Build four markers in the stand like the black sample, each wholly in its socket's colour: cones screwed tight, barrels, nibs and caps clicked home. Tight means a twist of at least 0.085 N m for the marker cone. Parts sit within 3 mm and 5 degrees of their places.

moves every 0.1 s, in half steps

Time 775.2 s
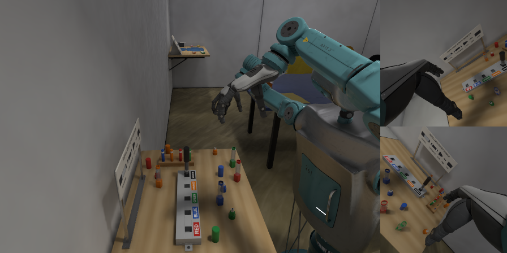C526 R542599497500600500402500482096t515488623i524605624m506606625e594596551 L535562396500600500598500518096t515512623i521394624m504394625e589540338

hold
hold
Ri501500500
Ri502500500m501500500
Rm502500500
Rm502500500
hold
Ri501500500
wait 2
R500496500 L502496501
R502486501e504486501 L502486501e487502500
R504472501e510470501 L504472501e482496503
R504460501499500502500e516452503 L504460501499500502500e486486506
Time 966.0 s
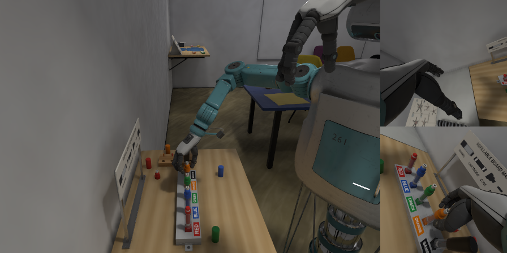C526 R496637442500600501416501446034t515522624i524570625m507571626e552562514 L547522344500600500585500552096t515512623i521394624m504394625e611517317

R498498499498438499500
R497498501499438502500
R500500500499436502500
R500500500500436500500
R501500498500428500500
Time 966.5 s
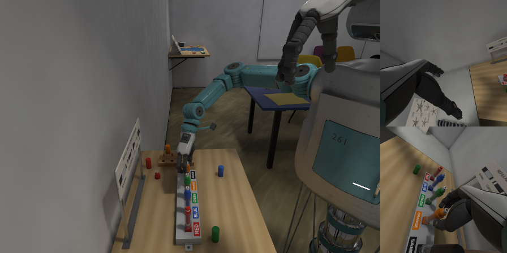C526 R496637443500600500464500407033t515523624i524570625m507571626e551563512 L547521344500600500585500552096t515512623i521394624m504394625e611517317

R503500499500414500500e466522462
R503500499500404500500
R501498498500400500500
R503500499500398500500
R503500499500396500500
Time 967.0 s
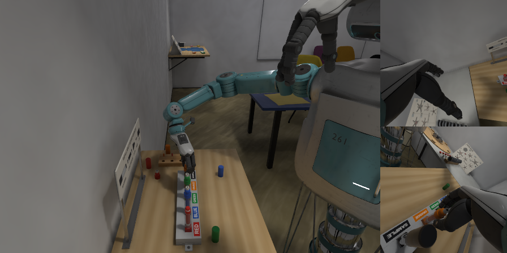C526 R497636442500600499546499411033t515523624i524570625m507571626e540571498 L547522344500600500585500552096t515512623i521394624m504394625e611517317

R502502501502398501500e451514409
R499502502502398501500
R499500502502398501500
R499500502504398501500
R499500502504398501500
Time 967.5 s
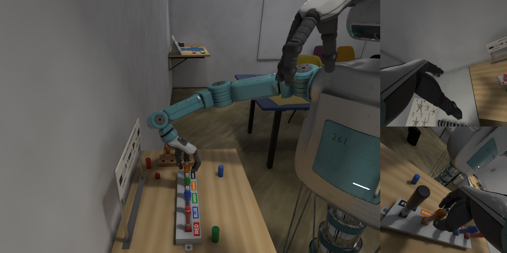C526 R497636442501600499599499484033t515523624i524570625m507571626e530573476 L547522344500600500585500552096t515512623i521394624m504394625e611517317

R499502502504398501500e487488454
R499502502502420501500
R499500502502460501500
hold
R500500500499498502500
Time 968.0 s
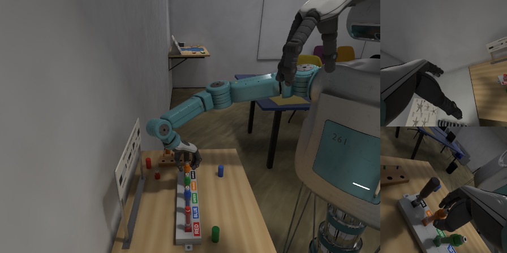C526 R497637443501600500593499538033t515523624i524570625m507571626e529572470 L547521344500600500585500552096t515512623i521394624m504394625e611517317

hold
R500500500500500500500
R500500500500502500500t500505500i500495500m500494500
R500502500500504500500
R500502500500506500500
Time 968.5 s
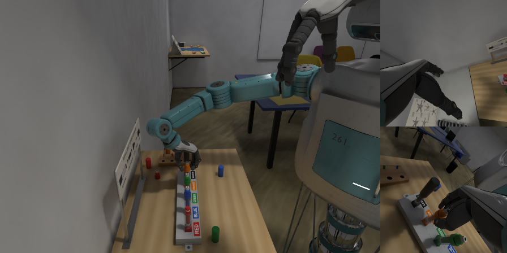C526 R497637443500600500593500537025t515527624i524566625m507566626e529572470 L547521344500600500585500552096t515512623i521394624m504394625e611517317

R500500500500506500500t500504500i500495500m500494500
R500500500500506500500t500504500i500495500m500494500
R500500500500506500500t500499500i500495500m500494500
R500500500500506500500i500497500m500500499
R500500500500506500500t500506498i500498499m500497498
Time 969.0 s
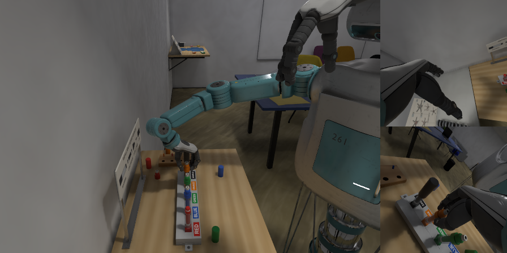C526 R497637443500600500595500532021t515526625i524562626m507562626e529572470 L547521344500600500585500552096t515512623i521394624m504394625e611517317

R500500500500506500500t501514497i499497499m499495498
R500500500500506500500t501518495i499495498m499492497
R500500500500526500500t501514497i499496499m499494498
R501500498500564500500i499495498m500493497
R501500498500592500500t501512497
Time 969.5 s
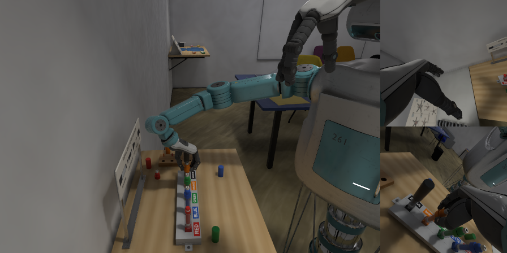C526 R497637442500600500600500499018t515529624i524562625m506562626e529573472 L547522344500600500585500552096t515512623i521394624m504394625e611517317

R500500500500600500500
R500500500500602500500
R498500499500602500500t501514496i499494499m500492497e531492583
R498500499500602500500
R500500500498602499500i499494498
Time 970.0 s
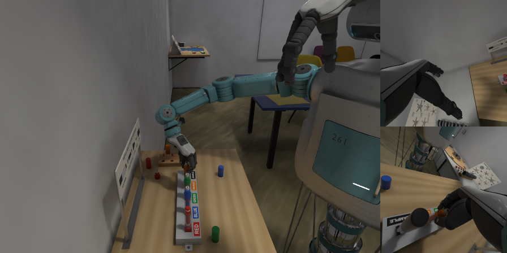C526 R497637442500600501559501420018t515529624i524562625m507562626e536572491 L547522344500600500585500552096t515512623i521394624m504394625e611517317

R500500500497602501500
R498500499499602502500
R498500499500596500500
R500500500498588499500
R500500500499582502500
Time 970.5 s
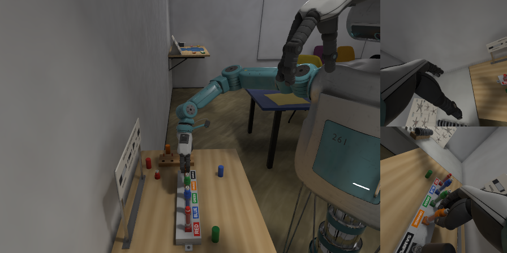C526 R496637442500600501477501403018t515529624i524562625m507562626e548565509 L547521344500600500585500552096t515512623i521394624m504394625e611517317

R500500500499574502500
R500500500498566499500
R500500500498564499500
R501500498498564499500
R501500498498564499500
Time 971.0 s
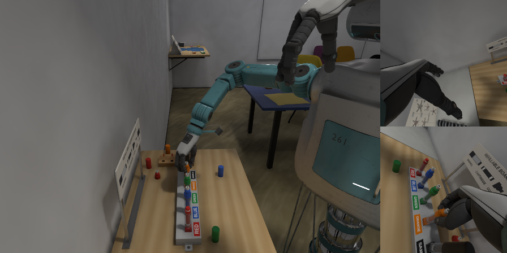C526 R497637442500600500426500433018t515529624i524561625m507562626e553562514 L547521344500600500585500552096t515512623i521394624m504394625e611517317

R498500499500566500500
R497500501500576500500
R497500501500590500500e475522473
R497500501499600502500
R498500499499604502500
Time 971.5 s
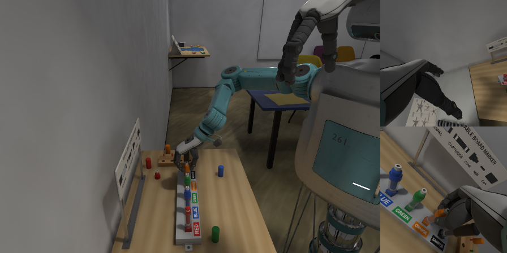C526 R496637442500600500400500494018t515529624i524561625m507562626e548566509 L547521344500600500585500552096t515512623i521394624m504394625e611517317

R498500499500604500500
R500500500500602500500
R500500500500602500500e459540422
R500500500501602498500
R502500501501578498500
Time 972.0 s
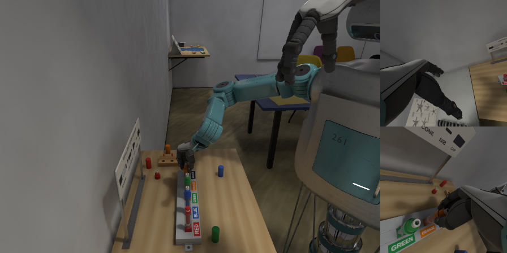C526 R496637442500600500442500581018t515529624i524561625m507562626e538578491 L547522344500600500585500552096t515512623i521394624m504394625e611517317

R503500499501538498500
hold
hold
R500500500i499495499
R500500500500498500500t501507498i500498499m500496498
R500500500500494500500t500499500i500500499m500500501
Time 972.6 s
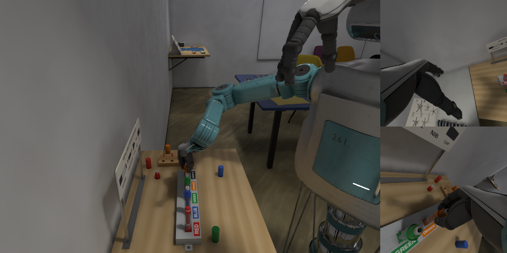C526 R496637442500600500449500586018t515529624i524562625m507562626e537580487 L547521344500600500585500552096t515512623i521394624m504394625e611517317

R499500502500484500500i500501500m500501500
R499500504500472500500t500498500i500502500m500502500
R497500503500444500500t500498500i500502500m500503499
R497500501500416500500t500497500i500504500m500504500
R500500500500402500500t499494500i500506501m500507500
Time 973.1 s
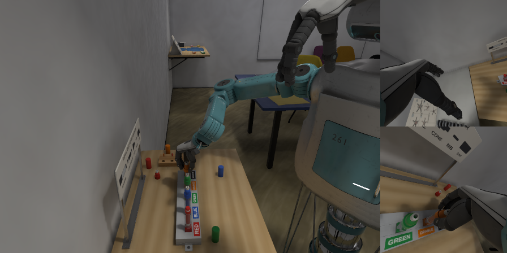C526 R496637443500600500419500559025t516525624i524565625m507566626e540576496 L547522344500600500585500552096t515512623i521394624m504394625e611517317

R500500500500400500500i500506501
R501500498498400499500t499497500
R501500498498400499500t500501500i500502500
R502500501498400499500
R502500501498404499500
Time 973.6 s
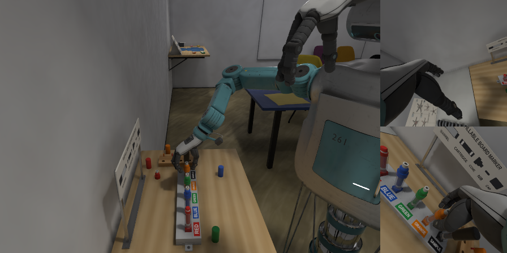C526 R496637442501600501404501473034t515522624i524571626m507571626e550565511 L547522344500600500585500552096t515512623i521394624m504394625e611517317

R500498500498416499500
R498498499497430501500
R498498499497436501500
R497500501500436500500
R498500499500436500500
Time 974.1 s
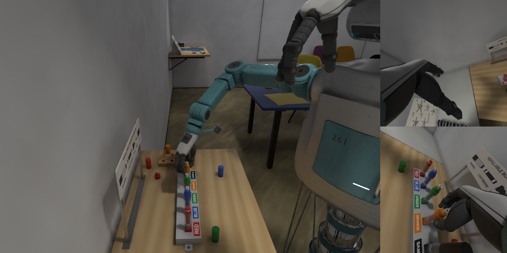C526 R496637443500600500441500419033t515523624i524571626m507571626e552562514 L547521344500600500585500552096t515512623i521394624m504394625e611517317

R501500498500438500500
R501500498500430500500e479510479
R503500499500416500500
R501498498500406500500
R503500499500400500500
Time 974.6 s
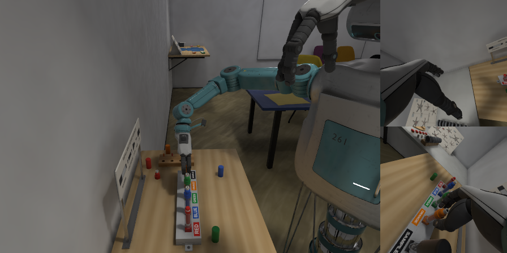C526 R496637443500600501506501400033t515523624i524571626m507571626e545567506 L547521344500600500585500552096t515512623i521394624m504394625e611517317

R501500498498400499500
R503500499500400500500
R502500501502398501500
R500500500502398501500e459506410
R499502502502400501500
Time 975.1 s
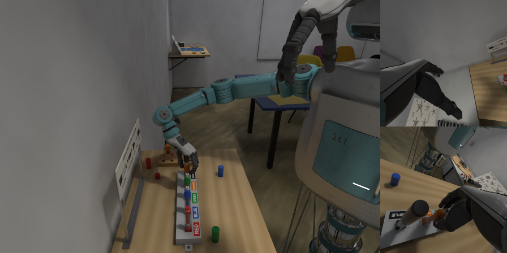C526 R497637442501600499583499444033t515523624i524571626m507571626e534573485 L547521344500600500585500552096t515512623i521394624m504394625e611517317

R499500502502400501500
R501500503502398501500
R499500502503398503500
R499502502503418503500
R497500501502456501500
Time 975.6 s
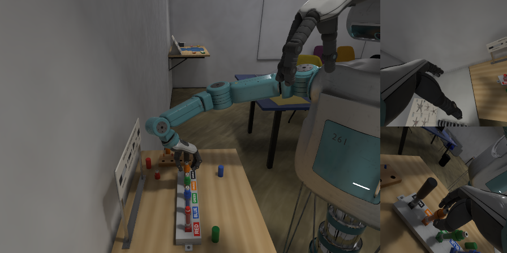C526 R497637443500600500596500528033t515523624i524571626m507571626e529573470 L547522344500600500585500552096t515512623i521394624m504394625e611517317

hold
hold
hold
R502502501500504500500t500506500i500494500m500494500
R502502501499506502500
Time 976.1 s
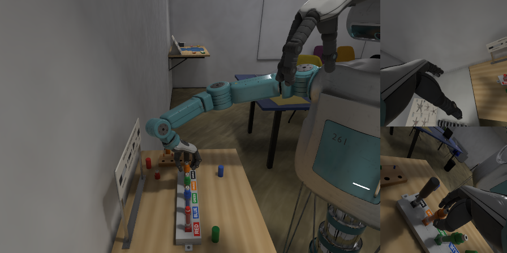C526 R497637443500600500595499533032t515524624i524570626m507570626e529573470 L547522344500600500585500552096t515512623i521394624m504394625e611517317

R500502500499506502500i500494500m500494500
R500502500500506500500t500505500i500494500m499494500
Rt500499500i500494500m500494500
R500500500500504500500t500499500i500494500m500494500
R500500500500506500500t500502499i500499499m500498499
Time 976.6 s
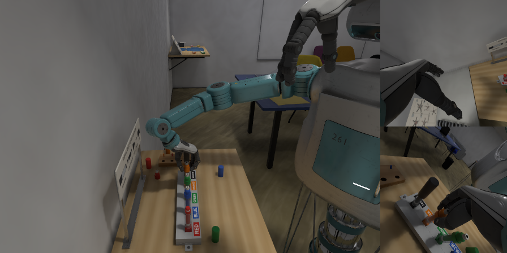C526 R497637443500600500596500528020t515527625i524561626m507562626e529573470 L547521344500600500585500552096t515512623i521394624m504394625e611517317

R500500500500506500500t501510498i499498499m499497498
R500500500500506500500t501516496i499496498m499495497
R500500500500512500500t502518495i499494498m500493497e499494502
R501500498500542500500t502516496i499493498m500493497
R501500498500576500500m500492497
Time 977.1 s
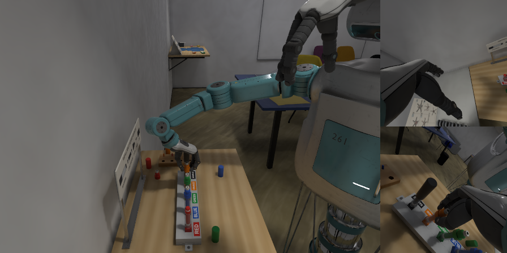C526 R497637443500600500599500512017t515530624i524561625m507562626e529573472 L547521344500600500585500552096t515512623i521394624m504394625e611517317

R500500500500594500500
R500500500500596500500
R498500499500596500500e525494575
R499500497498596499500
R501500498497596501500
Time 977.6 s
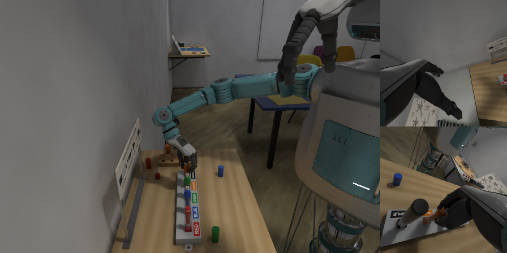C526 R497637442500600501574500432017t515530624i524561625m507562626e535573488 L547522344500600500585500552096t515512623i521394624m504394625e611517317

R500500500499594502500
R500500500500596500500
R498500499498596499500
R498500499498594499500
R500500500500590500500
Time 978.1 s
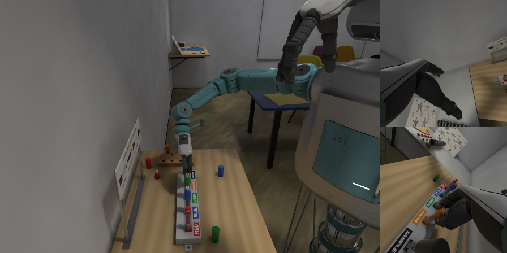C526 R496637442500600501496501400017t515530624i524561625m507562626e547567508 L547521344500600500585500552096t515512623i521394624m504394625e611517317

R500500500499580502500
R500500500497570501500
R500500500498564499500
R501500498498562499500
R499500497500562500500
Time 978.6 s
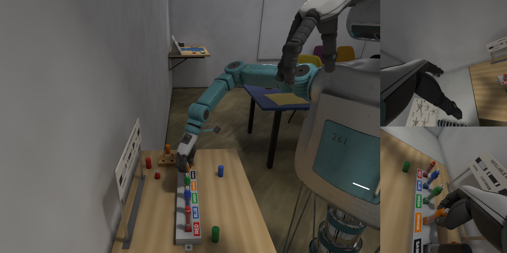C526 R497637442500600500437500423017t515530624i524561625m507562626e552562514 L547522344500600500585500552096t515512623i521394624m504394625e611517317

R498500499500564500500
R498500499500572500500
R498500499500582500500
R498500499499592502500e472522470
R498500499499596502500
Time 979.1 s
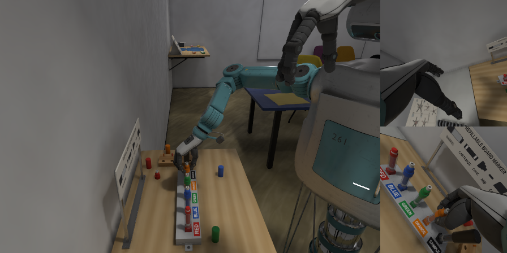C526 R497637442501600500402501480017t515530624i524561625m507562626e549565510 L547521344500600500585500552096t515512623i521394624m504394625e611517317

R498500499500598500500
R499500502500598500500
R499500502500596500500
R500500500500596500500
R502500501503574499500t504515496
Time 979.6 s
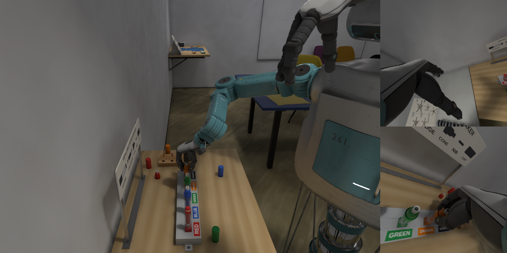C526 R496637442499600499422500562017t515530624i524561625m507562626e540576495 L547521344500600500585500552096t515512623i521394624m504394625e611517317

R502500501503536499500
hold
hold
Rt502514496m499493497
R501500498500498500500t500507498i499496499m500497498
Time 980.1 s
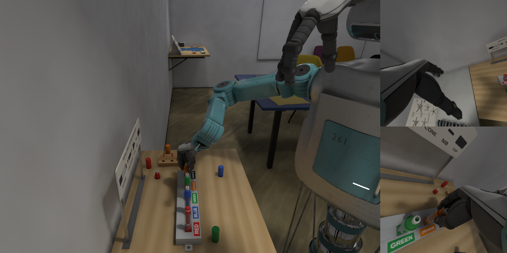C526 R497637442500600500433500574017t516530625i524561626m506562626e538578491 L547521344500600500585500552096t515512623i521394624m504394625e611517317

R500500500500494500500t499500500i500501500m501500500
R499500502500486500500t500499500m500501500
R499500504500472500500t500498500i500502500m500502500
R499500504500446500500t500498500i500502500m500502500
R499500504501420498500t500497500i500503500m500504500
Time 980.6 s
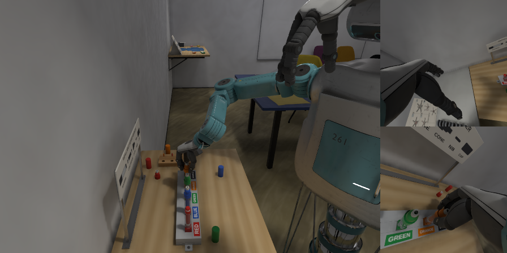C526 R496637443500600500418500557022t516527625i525563626m507564626e540575497 L547522344500600500585500552096t515512623i521394624m504394625e611517317

R499500502500406500500t499493500i500508500m500508500
R500500500500404500500m500506500
R500500500500404500500t499497500i499505500
R500500500498404499500t499501500
R500500500498410499500
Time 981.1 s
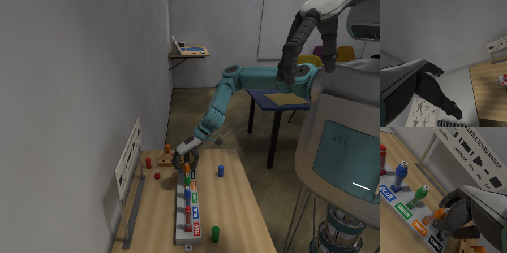C526 R496638443500600501403500475035t515521625i524571626m507571626e550565511 L547522344500600500585500552096t515512623i521394624m504394625e611517317

R500500500498418499500
R498500499498426499500
R496498499500434500500
R498498499500438500500
R500500500500436500500
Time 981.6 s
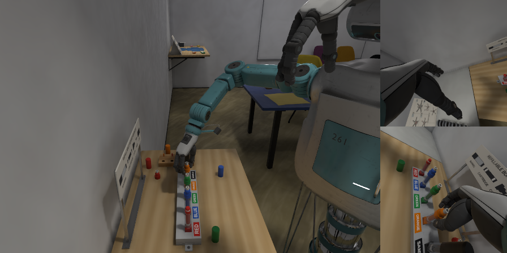C526 R496638443501600501439501421033t515523625i524571626m507571626e552562513 L547522344500600500585500552096t515512623i521394624m504394625e611517317

R501500498500434500500
R501500498500432500500
R501500498500424500500e473518471
R503500497498412499500
R501498496497428501500
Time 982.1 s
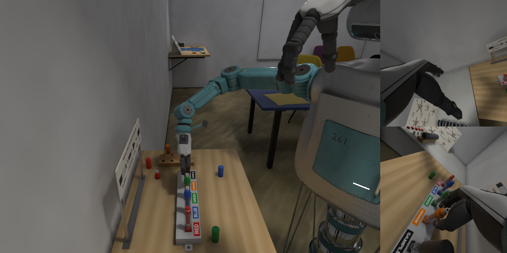C526 R496637442500600500501500400033t515523625i524571626m507571626e546567507 L547521344500600500585500552096t515512623i521394624m504394625e611517317

hold
R500500500500492500500
hold
hold
R500500500
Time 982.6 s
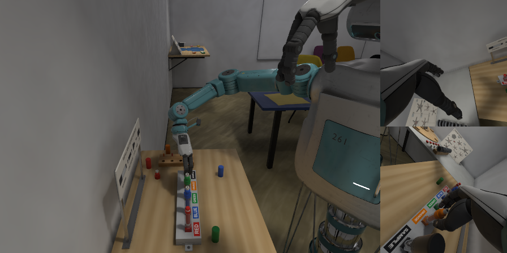C526 R496637442500600499517499401033t515523625i524571626m507571626e544568504 L547521344500600500585500552096t515512623i521394624m504394625e611517317

hold
Rt500505500i500495500m500495500
R500500500502502501500t500507500i500494500m500494500
R500500500502504501500i500494500m500494500
R500500500500506500500t500506499i500493499m500493499
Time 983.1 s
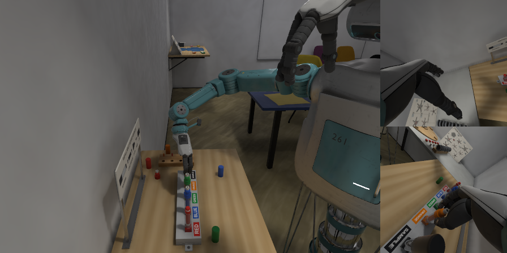C526 R496637442500600500514500401022t515528625i524565626m507565626e544568504 L547522344500600500585500552096t515512623i521394624m504394625e611517317

R500500500500506500500t500500499i500493499m500494499
R500500500500506500500i500494500m500494500
R500500500500506500500t501505499i500498499m500498499
R500500500500506500500t502515497i499496499m499496498
R500500500500506500500t503523493i498493497m499494496
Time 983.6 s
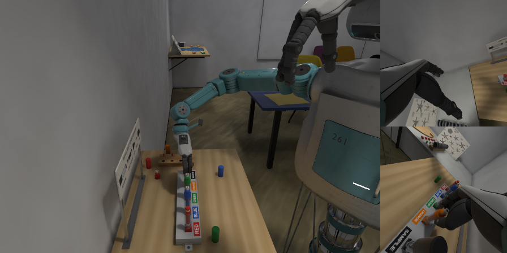C526 R496637442500600500509500400018t515529624i524562626m506561625e545568505 L547521344500600500585500552096t515512623i521394624m504394625e611517317

R500500500500506500500t503523493i498491497m499492496
R500500500500512500500t502522493i498489496m500490496
R500500500500536500500
R500500500500562500500
R499500502500572500500
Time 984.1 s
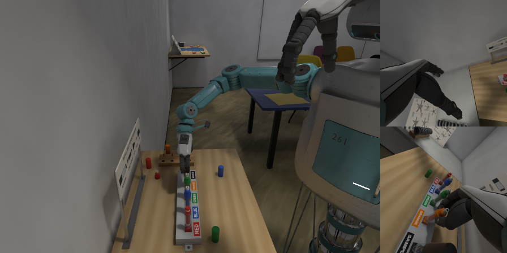C526 R496637442500600501477501403017t514530624i524562625m507561625e548565509 L547521344500600500585500552096t515512623i521394624m504394625e611517317

R499500502500570500500
R499500502500568500500
R500500500500564500500
R499502502498564499500t506518494i498491497m499491496
R499500502498566499500t508515496i499493498m499492497
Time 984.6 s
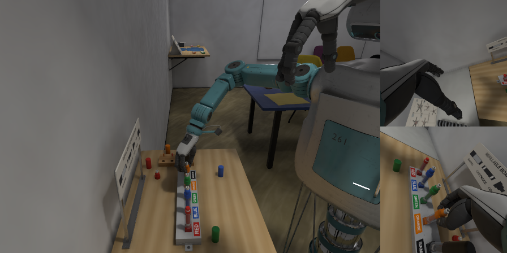C526 R496638442501600500426501432016t510530624i524561625m507562626e552562514 L547521344500600500585500552096t515512623i521394624m504394625e611517317

R499500502500556500500t510518495i498492498m499490496
R497500501499530502500t511520494i498491497m499489495
Rt511521493i498490497
R498500499500502500500
Rt512521493
hold
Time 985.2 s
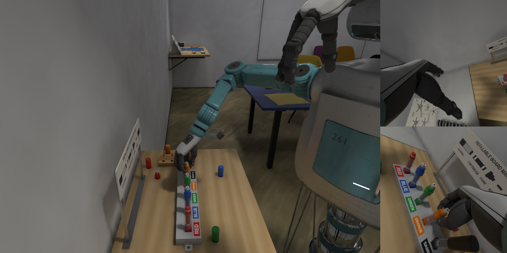C526 R496638443500600500415500447015t510531624i525561625m507561625e552562513 L547521344500600500585500552096t515512623i521394624m504394625e611517317

R498500499500508500500
R498500499500520500500
R500500500500524500500t513522493i497490496
R498500499500516500500
hold
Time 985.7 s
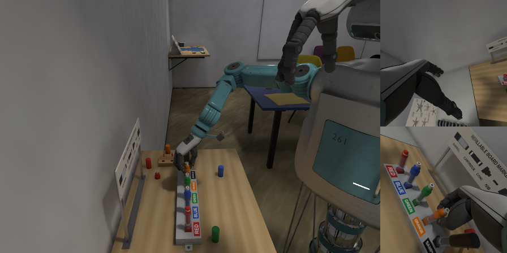C526 R496638443500600500409500458015t510531624i525560625m507561625e552563513 L547521344500600500585500552096t515512623i521394624m504394625e611517317

Rt515522493
hold
Rt509512497i498494498m499494498
Rt501501500i500499500m500499500
R500502500t500499500i500501500m500501500
R500500500t501499500i500502500m500502500
R500490500t501499500i500503500m500503500
R500470500t501498500i500503500m500503500
R500450500t503493500i500508500m500508500
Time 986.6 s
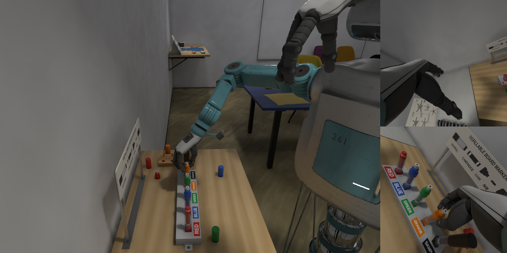C526 R496636443500600500409500459021t509528624i525563625m507563625e552562513 L547522344500600500585500552096t515512623i521394624m504394625e611517317

R499438502500496500500t505491500i499509500m500510500
R489438509500492500500t505494500i499508500
R471454520500490500500
R449478535500486500500
R431502546500480500500m499500500
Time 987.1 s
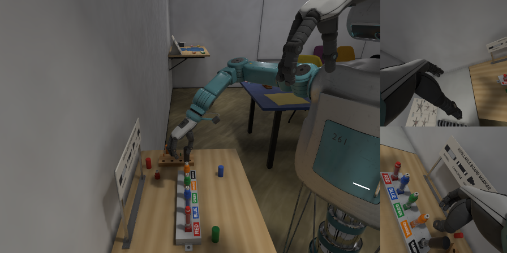C526 R490622447500600500412500452038t514520624i524573625m507573625e554558516 L548521344500600500585500552096t515512623i521394624m504394625e611517317

R423522553500478500500
R422540555500476500500
R425554552500476500500e468526469
R431566548502476501500
R439572542501478503500
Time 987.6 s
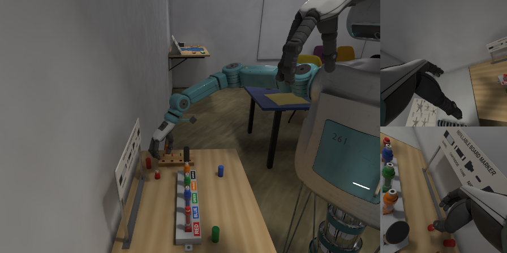C526 R470633460501600500424500435038t514520624i524573625m506573625e548564509 L547521344500600500585500552096t515512623i521394624m504394625e611517317

R455584536501478503500
R467578525501480503500
R483564516502484501500
R494542506502490501500
R499520504
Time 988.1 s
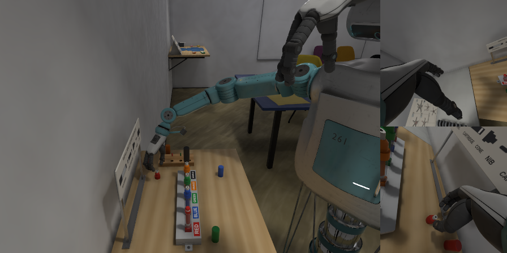C526 R463651466501600500436501424038t514520624i524573625m506573625e541576497 L547522344500600500585500552096t515512623i521394624m504394625e611517317

hold
hold
R500500500
hold
hold
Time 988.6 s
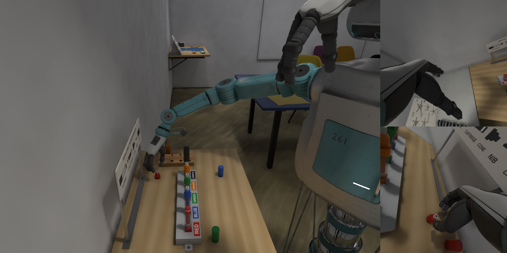C526 R463652466500600500436501423038t514520624i524573625m506573625e541577497 L547522344500600500585500552096t515512623i521394624m504394625e611517317

R498518499t501502500i500498500m500498500
R498538499t501504500i500495500m500495500
R498548499
R500544500t500504500i500495500m500495500
R500534500t500503500i500495500m500495500
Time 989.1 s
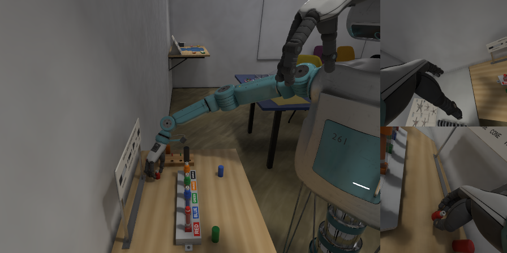C526 R463661466501600500436501423028t515524624i524568625m506568625e540582491 L547522344500600500585500552096t515512623i521394624m504394625e611517317

R500524500t500503500i500495500m500495500
R500512500t500503500i500495500m500495500
Rt500503500i500495500m500495500
Rt500504500i500495500m500495500
Rt500499500i499500500m500495500
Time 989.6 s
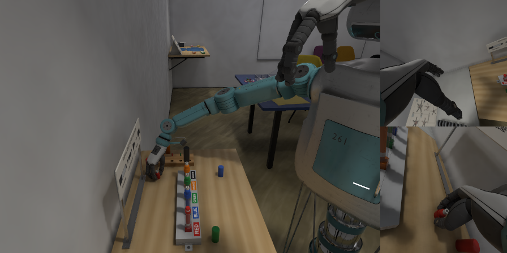C526 R463663466500600500436500423020t515527624i524561626m506561626e540584489 L547521344500600500585500552096t515512623i521394624m504394625e611517317

Rt500502500i499499500m500499500
Rt500506499i499497499m500498499
R500498500t500508498m500499498
R501484498500494500500
R502466492500488500500m500497499
